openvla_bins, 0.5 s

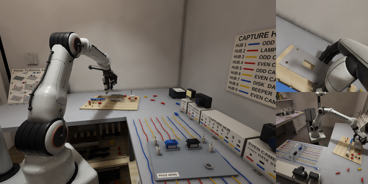R -259 -19 1161, 0 96 27, 7 -27 96, 76, tips 21 18 176, 33 114 178, 9 115 178, -14 59 80, -31 59 73. Base. Camera 380, 0 -96 -27

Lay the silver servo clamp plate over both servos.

173 126 58 127 125 128 114 128 128 128 128 128 128 128 128 128 128 129 127 128 129 128 128 128 128
